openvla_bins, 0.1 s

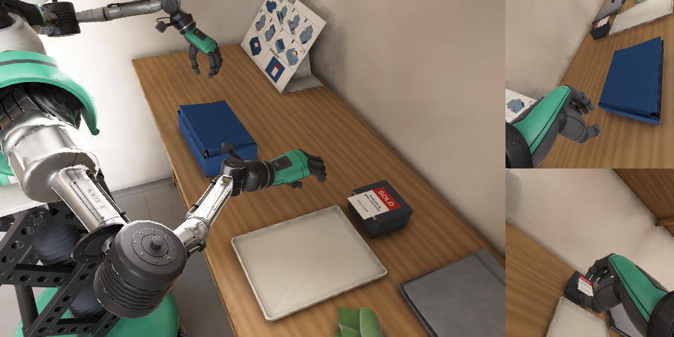R 129 21 924, 52 41 75, 74 -66 -15, 32, tips 15 23 124, 21 70 126, 4 70 125, -13 71 121, -27 73 109. L -158 -312 1239, -5 72 70, -94 -27 21, 30, tips 15 -25 125, 21 -69 125, 4 -70 125, -13 -70 122, -28 -72 109. Base. Camera 1573, 5 -72 -69

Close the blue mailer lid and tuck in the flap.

142 137 118 131 134 125 87 128 128 128 128 128 128 128 128 128 128 128 128 128 128 128 128 128 128 128 128 128 81 128 128 128 128 128 128 128 128 128 128 128 128 128 128 128 128 128 128
